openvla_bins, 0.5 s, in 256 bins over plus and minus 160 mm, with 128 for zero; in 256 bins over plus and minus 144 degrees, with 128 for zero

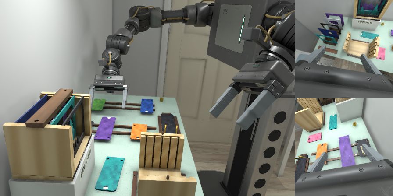R -147 28 862, -2 89 -46, -100 -3 -1, 110. L 158 34 459, -66 75 -1, -12 -9 99, 110. Camera 441, 6 -93 -37

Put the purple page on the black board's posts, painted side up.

127 142 133 128 128 128 162 128 128 128 128 128 128 255
